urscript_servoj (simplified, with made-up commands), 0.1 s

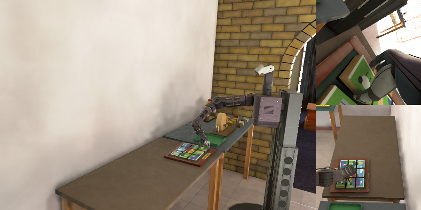R joints 84 15 -127 64 -33 62 36, 464 -20 35, 13 26 -96, -94 34 -3, 37, tips 13 5 104, 13 71 105, 5 38 53, -8 36 47, -18 35 43. Torso joints 686. Base. Camera 515 1871 767, 17 -96 -21, -98 -17 3
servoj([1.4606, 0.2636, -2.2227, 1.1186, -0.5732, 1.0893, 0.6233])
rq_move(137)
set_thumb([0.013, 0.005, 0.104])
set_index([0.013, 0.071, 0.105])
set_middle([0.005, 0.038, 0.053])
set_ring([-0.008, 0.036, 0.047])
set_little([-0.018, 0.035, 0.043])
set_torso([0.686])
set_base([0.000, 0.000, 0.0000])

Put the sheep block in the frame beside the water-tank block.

servoj([1.4380, 0.2817, -2.2015, 1.1114, -0.5681, 1.0809, 0.5789])
rq_move(185)
set_thumb([0.014, 0.017, 0.105])
set_index([0.014, 0.059, 0.104])
set_base([0.000, 0.000, 0.0001])
